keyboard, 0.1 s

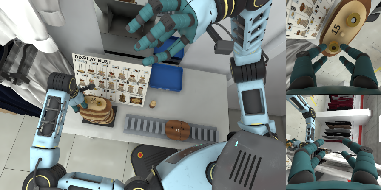R 22 239 181, -86 25 -45, -23 -97 -10, 44, tips 19 -30 131, 19 30 131, -19 30 131, -19 -30 131. L -222 733 219, 0 100 1, 42 1 -91, 32, tips 19 24 131, 19 -24 131, -19 -24 131, -19 24 131. Base. Camera 1006, 9 94 34, 100 -9 0

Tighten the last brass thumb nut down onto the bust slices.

L> d4 s2 q13
